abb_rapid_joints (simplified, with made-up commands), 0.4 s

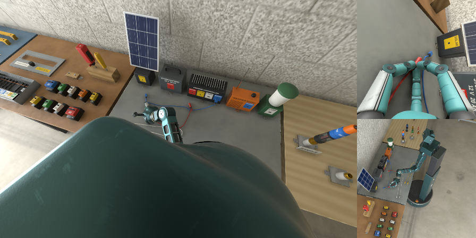R joints -57 5 98 41 -79 31, 266 462 17, 30 79 -53, 90 -6 42, 5, tips 0 -11 152, 8 5 151, -10 6 151. Torso joints 646. Base. Head 41 64. Camera 76 41 720, 33 29 -90, 66 -75 0
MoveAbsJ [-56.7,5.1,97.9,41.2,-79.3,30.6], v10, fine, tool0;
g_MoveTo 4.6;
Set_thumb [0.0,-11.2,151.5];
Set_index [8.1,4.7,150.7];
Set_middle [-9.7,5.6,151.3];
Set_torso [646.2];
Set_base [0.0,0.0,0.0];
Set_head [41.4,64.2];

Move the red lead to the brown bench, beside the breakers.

MoveAbsJ [-56.7,5.2,98.4,41.1,-79.8,31.0], v10, fine, tool0;
g_MoveTo 0.0;
Set_thumb [0.0,-6.8,149.2];
Set_index [3.4,2.1,148.2];
Set_middle [-3.1,2.2,148.1];
